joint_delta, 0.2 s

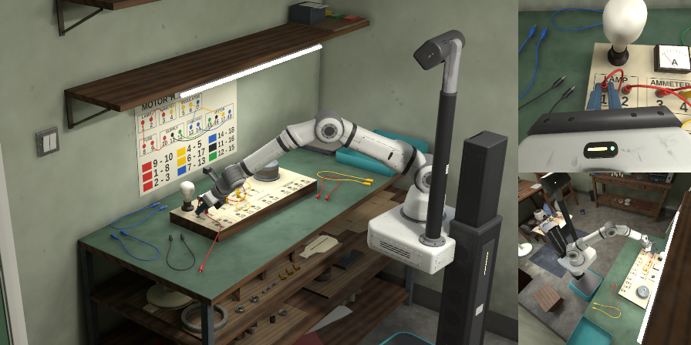R joints -47 58 68 -51 27 73, 666 536 75, 63 17 -76, 26 -97 0, 11. Torso joints 522. Base. Camera -1267 2177 1337, 65 -65 -40, -71 -71 1

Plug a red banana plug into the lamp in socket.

R500516493498497504489
